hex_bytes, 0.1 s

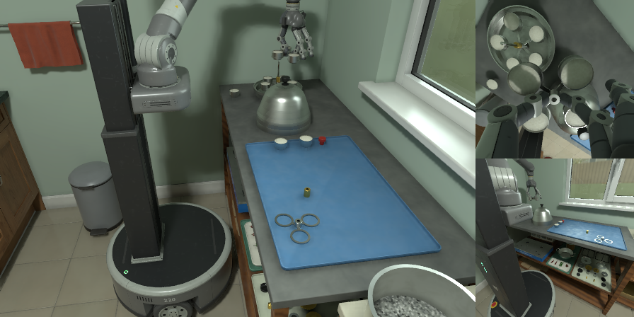R 233 451 1618, 0 100 0, 72 -1 -70, 15, tips 0 -21 175, 30 95 176, 0 17 177, -30 95 176. Base. Camera 1508, -1 54 84, 100 2 0

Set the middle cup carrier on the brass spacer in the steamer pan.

89672C838800800800FF9800800800800800800800800800800800800800800800
